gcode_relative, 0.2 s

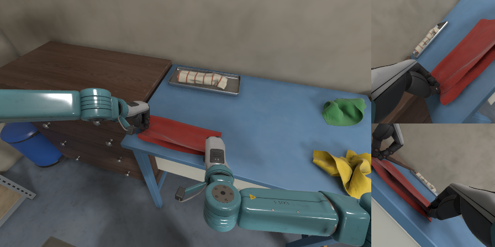R 484 37 806, 52 10 -85, 84 14 53, 0, tips 12 41 125, 20 50 126, 4 50 126. L 517 280 801, 5 -1 -100, -99 15 -5, 0, tips 15 -40 125, 20 -52 126, 4 -47 125. Base. Head 17 49. Camera 180 23 1270, 63 20 -75, 30 -96 0

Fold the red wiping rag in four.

T1 G91 G1 X-2.1 Y-0.7 Z-0.8
T1 M100 (thumb) -1.0 -18.9 4.6
T1 M100 (index) 1.4 16.9 4.0
T1 M100 (middle) -0.7 11.8 1.9
T2 G91 G1 X0.5 Y1.0 Z-1.2
